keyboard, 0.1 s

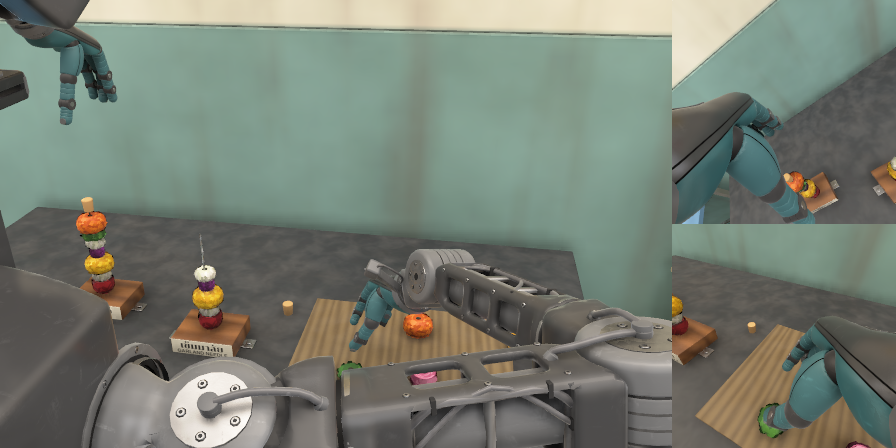R 23 598 835, -50 87 2, 3 -1 100, 32, tips 15 14 125, 15 79 126, 6 43 74, -10 40 66. L -371 267 946, 0 100 0, -21 0 -98, 96, tips 15 12 123, 21 -106 124, 4 -106 125, -13 -107 122. Base. Camera 681, -1 44 90, 100 1 0

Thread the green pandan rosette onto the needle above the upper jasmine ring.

R> d7 f7 s4
